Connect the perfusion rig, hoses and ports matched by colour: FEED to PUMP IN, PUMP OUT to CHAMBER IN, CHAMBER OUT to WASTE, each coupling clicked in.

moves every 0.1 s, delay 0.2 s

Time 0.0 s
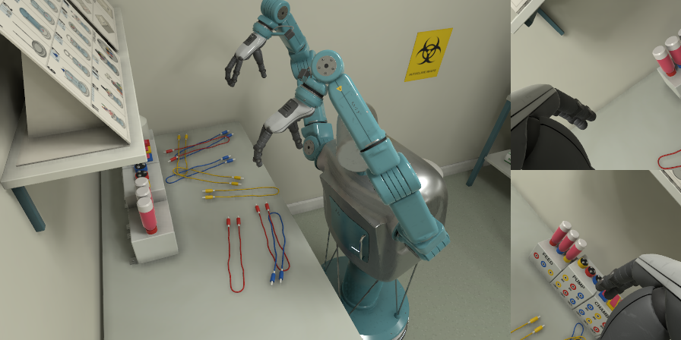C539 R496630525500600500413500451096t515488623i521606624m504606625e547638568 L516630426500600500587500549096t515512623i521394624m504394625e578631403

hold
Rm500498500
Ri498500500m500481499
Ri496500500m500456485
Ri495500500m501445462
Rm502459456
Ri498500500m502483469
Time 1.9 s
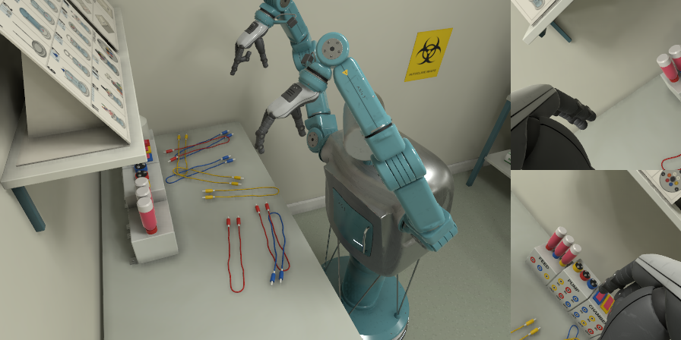C539 R497618525499600500413499451072t515488623i516605624m506544575e548627568 L517618427499600500587501549096t515512623i521394624m504394625e580621408

R500478500e503477501 L500478500e503481510
R500478500e504477501 L500478500e503481509
R500478500e504476501 L500478500e503481510
R500480500e504477502 L500480500e503481508
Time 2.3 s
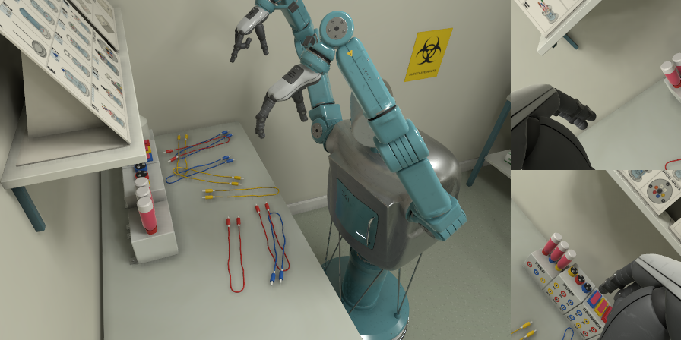C539 R497609525499600500413499451072t515488623i516605624m506544575e549619568 L518609427499600500587501549096t515512623i521394624m504394625e581615412

R500479500e503478501 L500479500e503481511
R499480500e503478501 L499479500e503481511
R500478500e503477501 L499478500e504480514
R500479500e503477502 L500479500e504480511
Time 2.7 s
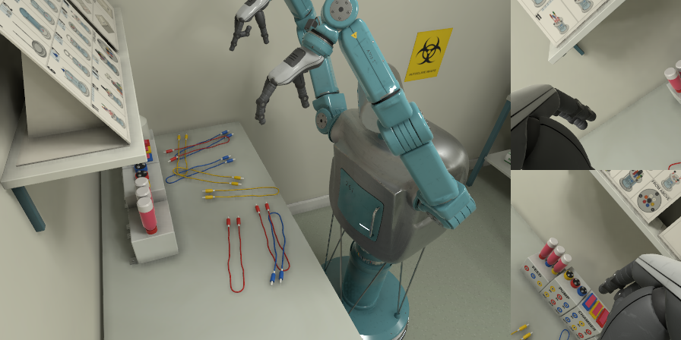C539 R497599525499600500413499451072t515488623i516605624m506544575e551607569 L518599427499600500587501549096t515512623i521394624m504394625e582605418

R500478500e503477501 L500478500e505480517
R499478499e503476500 L499478500e507479527
R499479499e503477501 L499478500e507479522
R500477500e502476500 L500476500e506478515
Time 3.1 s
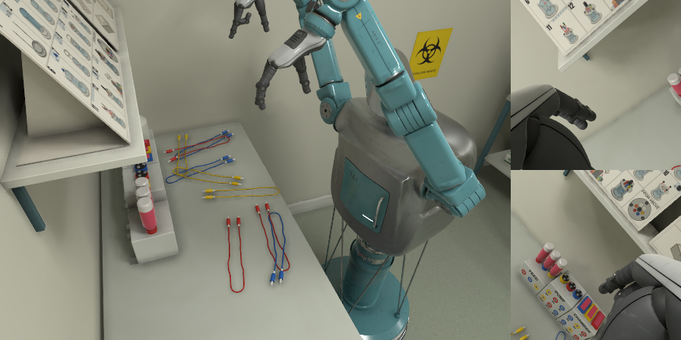C539 R497590525499600500413499451072t515488623i516605624m506544575e552597569 L517590427499600500587500549096t515512623i521394624m504394625e584596426

R500477500e502476500 L501476500e506478508
R499477499e502475499 L505472503499500500500e508476506
R499477500e502475499 L508469505499500501500e509475504
R499477500e502476499 L509468506499500501500e510474505
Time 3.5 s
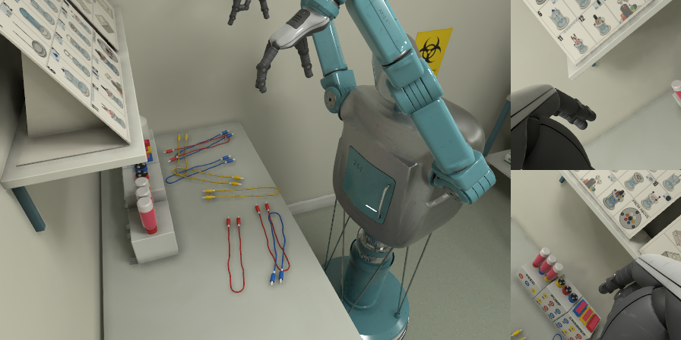C539 R497581525499600500413499451072t515488623i516605624m506544575e553586569 L519580427498600500587502549096t515512623i521394624m504394625e587587430

R499477500e502476499 L509468506499500501500e509474505
R499477499e501476499 L509468506499500501500e509474505
R499478499e501476499 L508469505e509475504
R499479499e501477500 L507472505499499500500e507475503
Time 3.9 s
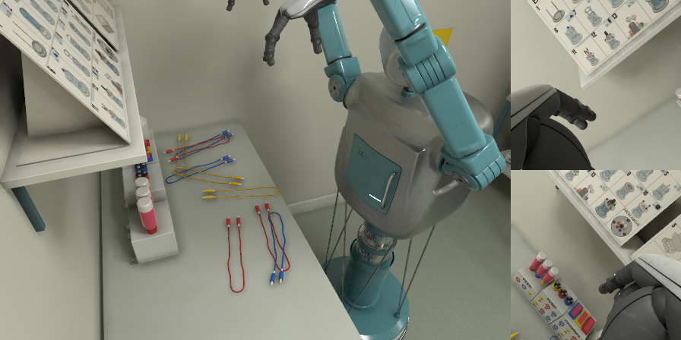C539 R497571525499600500413499451072t515488623i516605624m506544575e554576569 L523567430495600498587506549096t515512623i521394624m504394625e591575433

R499482500e501479503 L506476504499499500500e504477495
R499487500500500499500e500484503 L504482503e502481490
R499492499e499490501 L503488501e502488493
R499496499 L502494500500500500500
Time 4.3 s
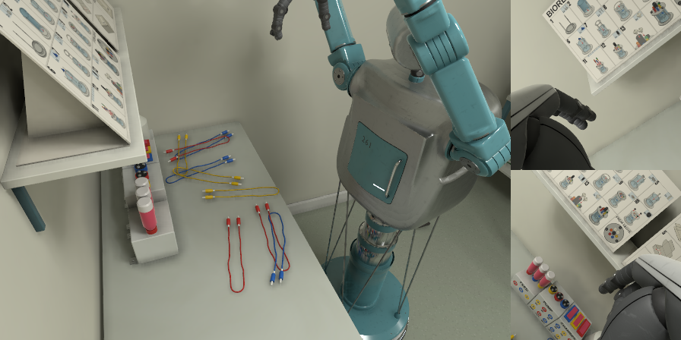C539 R496564525499600500413499451072t515488623i516605624m506544575e554569569 L525557432494600497587507549096t515512623i521394624m504394625e593568433

R499498500
hold
hold
hold
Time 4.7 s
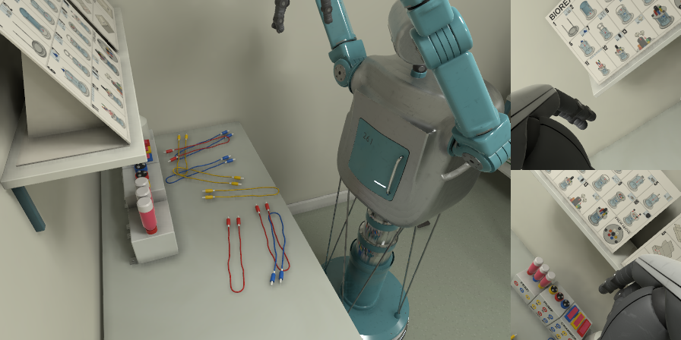C539 R496562525500600500413500451072t515488623i516605624m506544575e554566569 L526555432494600497587507549096t515512623i521394624m504394625e594565433

B502500502
L500500500 B509499514
B521497532
B532496548
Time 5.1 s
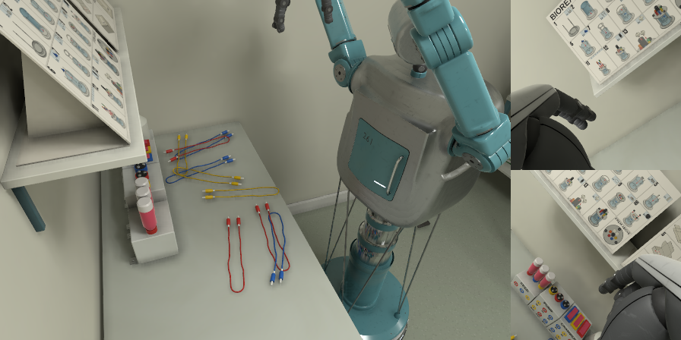C539 R495562523500600500413499450072t515488623i516605624m506544575e551566568 L526555430494600497586507550096t515512623i521394624m504394625e593564432

B538496555
B537497554
B530497544
B517498526
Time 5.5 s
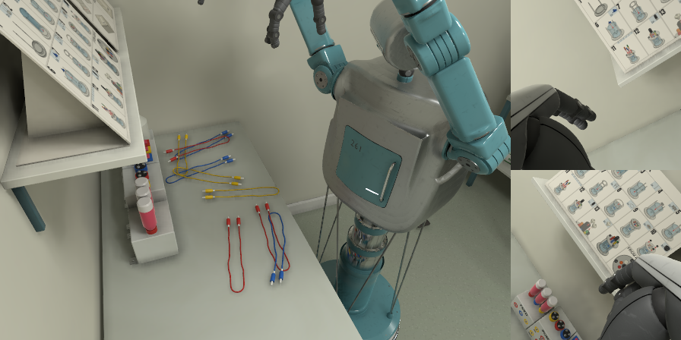C539 R475563496500600500422500437072t515488623i516605624m506544575e525566550 L520556409495600496577506563096t515512623i521394624m504394625e588565422

hold
hold
hold
hold
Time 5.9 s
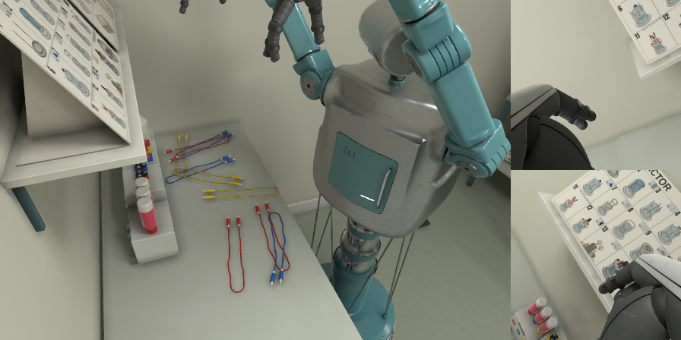C539 R471562488500600500425500434072t515488623i516605624m506544575e518566543 L520555403495600496574507567096t515512623i521394624m504394625e587564419

hold
hold
hold
hold
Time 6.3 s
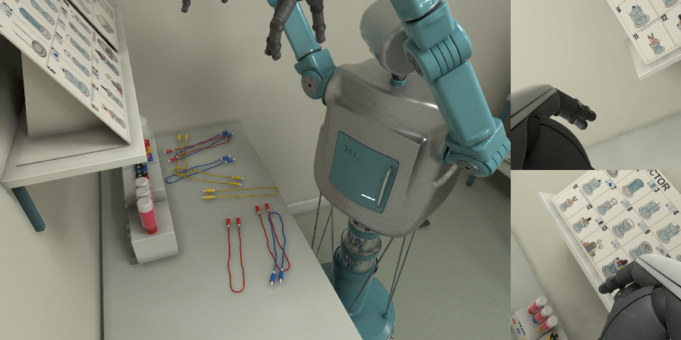C539 R471562488500600500425500434072t515488623i516605624m506544575e518566544 L520555403495600496574507567096t515512623i521394624m504394625e587565419

hold
hold
R499501500
R498504501500502499500
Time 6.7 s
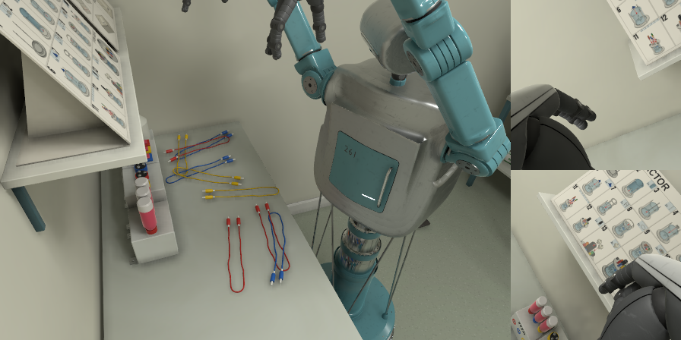C539 R471562488500600500425500434072t515488623i516605624m506544575e518566544 L520555403495600496574507567096t515512623i521394624m504394625e587565419

R494510502500504497500
R489518504501507495500
R484528505501511492500e487512506
R481537507501514490500e483517509
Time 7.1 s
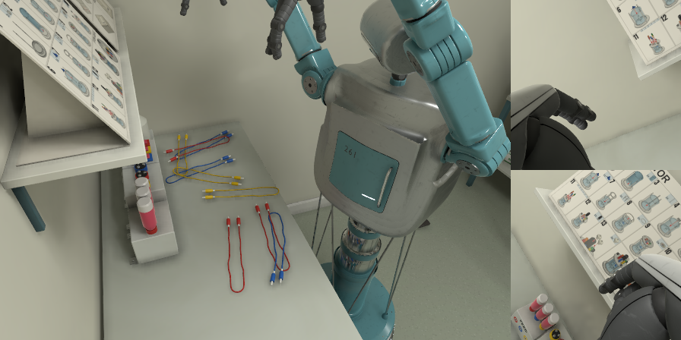C539 R469566489504600500422503438072t515488623i516605624m506544575e517567545 L521555403495600496574507567096t515512623i521394624m504394625e587564419

R479546508502517489500e481520510
R479554509502519488500e481524512
R479563509503521488500e479529513
R481570510503523488500e479533514
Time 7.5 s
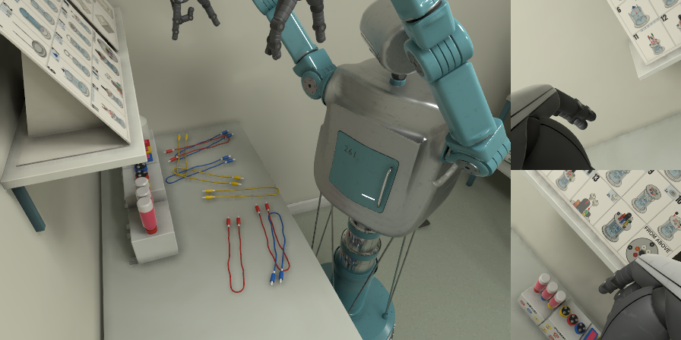C539 R461585492520598500411518458072t515488623i516606624m506544575e509575549 L520555403495600496574507567096t515512623i521394624m504394625e587564419

R485577510504525488500e479538515
R489583510505527489500e480543515
R493589511505528491500e483548516
R497592512504528494500e486554517
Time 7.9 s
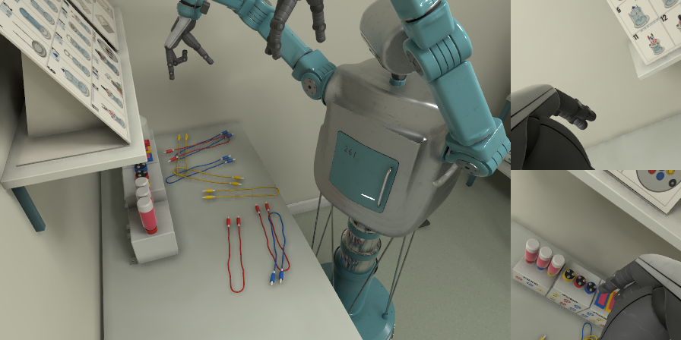C539 R455617496536593495407535493072t515488623i516606624m506544575e500591555 L520555403495600496574507567096t515512623i521394624m504394625e587564418

R501592512504527498500e491559516 Le500500501
R502588512503526502500e496562515
R502583513502525505500
R502577515501524508500
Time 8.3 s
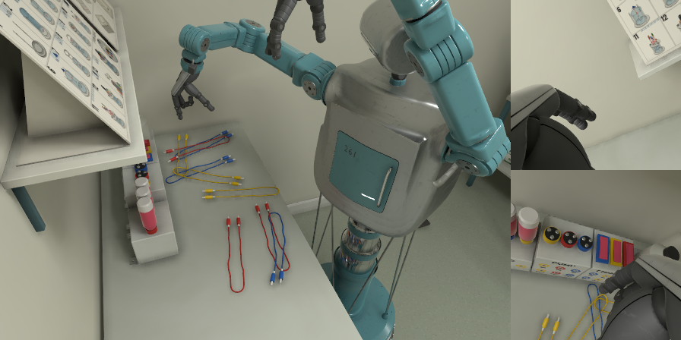C539 R455650500537592487412539527072t515488623i516606624m506544575e496609560 L520555403495600496574507567096t515512623i521394624m504394625e587564418

R502570515500523511500
R504562514499523513500
R507554515499522514500
R510546516499521514500e531549505
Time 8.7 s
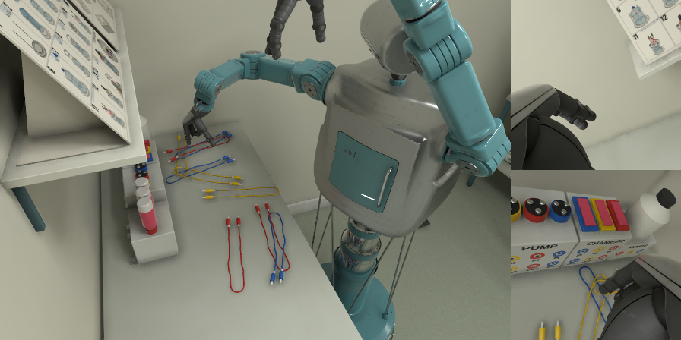C539 R455685506516596476424528559072t515488623i516606624m506544575e502642566 L520555404495600496574507567096t515512623i521394624m504394625e587564419

R512538518500521514500e534546503
R515531520500522514500e536541501
R517524522500522514500e537534501
R518517523501521514500e538529500 Le500500502
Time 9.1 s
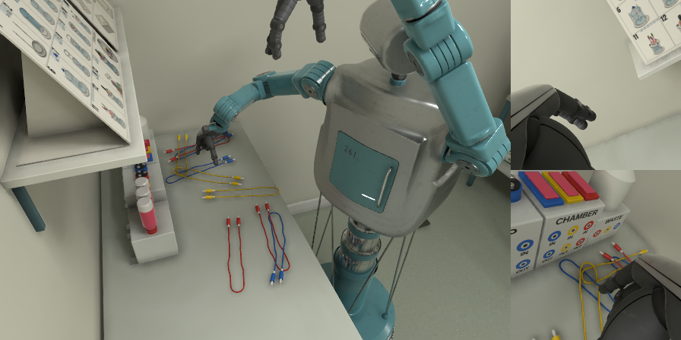C539 R459702513489596474442515580072t515488623i516606624m506544575e516661568 L520555403495600496574507567096t515512623i521394624m504394625e587564418

R519512524501520513500e536524499
R519508523501519512500e535519499 Le500500497
R518505522502518511500e532516498
R517502520502516510500e528512497 Le500500497
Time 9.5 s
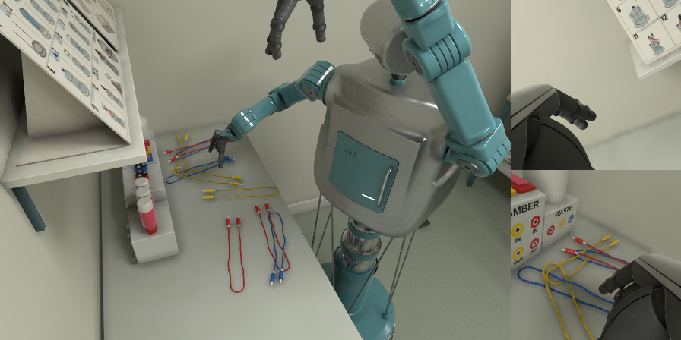C539 R466707523465592481466506594072t515488623i516606624m506544575e532672568 L520555404495600496574507567096t515512623i521394624m504394625e587565420

R516500518501514508500e525509498
R514500515501511507500e521507498
R511499511501509505500
R507499508501506504500
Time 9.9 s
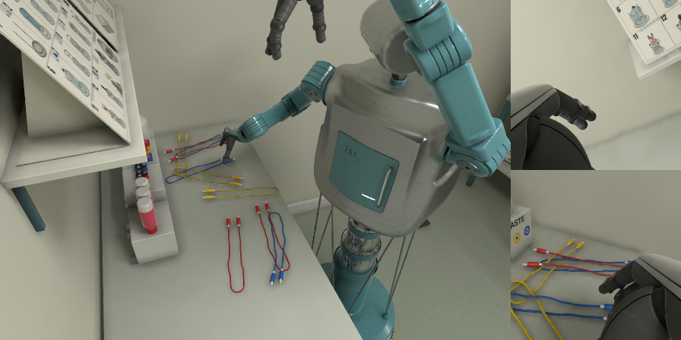C539 R472707531451587491485501599072t515488623i516606624m506544575e543676567 L520555403495600496574507567096t515512623i521394624m504394625e587565419

R503499505501503502500
hold
hold
R497507492t500501500i500499500 L501500500500501501500e504498479
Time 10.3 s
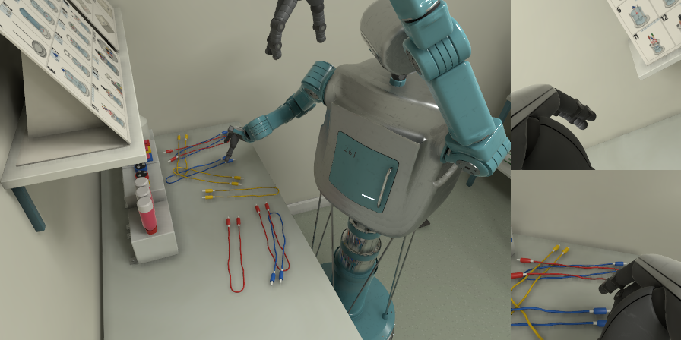C539 R474707534447585495491500600072t515488623i516606624m506544575e546676567 L520555403495600496574507567096t515512623i521394624m504394625e587565420

R494516484500501500500t500506502i500494502 L503504498e509498459
R490529473t500511501i500489501e495528469 L507513494501502500500e514499448
R486539467500501500500t500514500i499486499e503538454 L510518493502503500500e517501449
R486543470t500507501i500493501m500500499e502531457 L514521493502504500500e522503450
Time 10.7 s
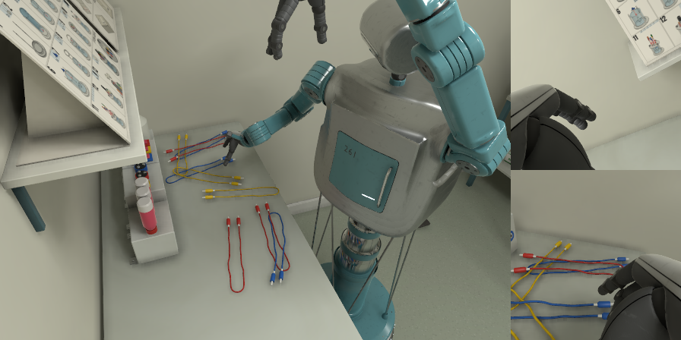C539 R473711530447585496492500600067t515491624i516602625m506544575e543679565 L521556403494600495575508566096t515512623i521394624m504394625e588564412

R488539478t501525500i501476500m500500497e498517471 L517524492502505501500e527504452
R492529489t500502500i500498499m500500499e497508485 L520529491503506501500e530508452
R495518496t500499498m500500501 L522534489504507501500e529515452
R498508500t500505499i500495497m500500501 L524538488504508501500e528522452
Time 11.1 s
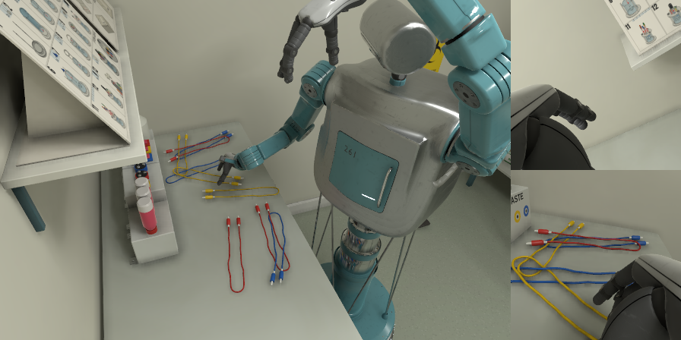C539 R467729518447585496492500600034t516513625i516579626m506544573e543691547 L528567400492600499579507560096t515512623i521394624m504394625e601566386

R500503500t499496498i500504499m500500501 L526540488503509501500
Rt499496499 L528542486503509501500
L529545486504510501500
L530548484504510501500
